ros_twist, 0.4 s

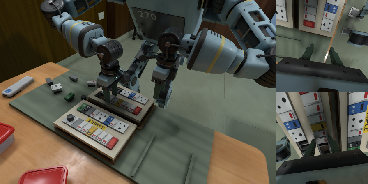R 454 -35 76, 0 0 -100, 100 0 0, 42. L 387 153 145, 0 0 -100, -100 0 0, 52. Base. Camera 869 272 519, -72 -31 -62, -47 88 9

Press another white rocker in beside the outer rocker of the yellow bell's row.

right_twist: {linear: {x: 0.000, y: 0.001, z: -0.009}, angular: {x: 0.00, y: -0.01, z: 0.00}}
right_gripper: {position: 0.031}
left_twist: {linear: {x: 0.000, y: 0.000, z: 0.000}, angular: {x: 0.00, y: 0.00, z: 0.00}}
left_gripper: {position: 0.052}
cmd_vel: {linear: {x: 0.000, y: 0.000}, angular: {z: 0.000}}
